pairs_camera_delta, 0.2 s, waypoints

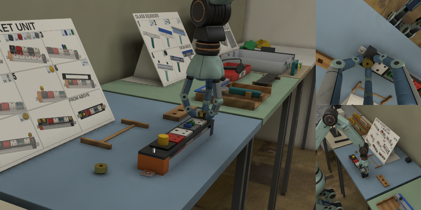R 113 17 1044, -5 96 29, -39 25 -89, 29, tips 0 -23 147, 20 11 147, -20 11 147. Base. Camera 1145, 6 -96 -26

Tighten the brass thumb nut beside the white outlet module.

position x=+0 y=-2 z=-1 thumb thumb_x=+0 thumb_y=+0 thumb_z=+0 middle middle_x=+0 middle_y=+0 middle_z=+0
